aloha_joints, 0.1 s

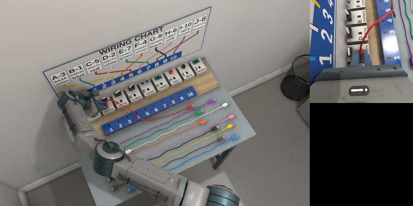R joints -45 88 -56 46 25 73 107, 685 171 59, 3 -59 -80, -100 -1 -3, 14. Torso joints 592. Base. Camera 41 237 1358, 39 -20 -90, -44 -90 1
[-0.778, 1.532, -0.973, 0.808, 0.436, 1.277, 1.876, 0.12, 0.592, 0.000, 0.000, 0.000]

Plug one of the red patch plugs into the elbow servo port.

[-0.766, 1.555, -0.966, 0.782, 0.439, 1.274, 1.887, 0.00, 0.592, 0.000, 0.000, 0.000]
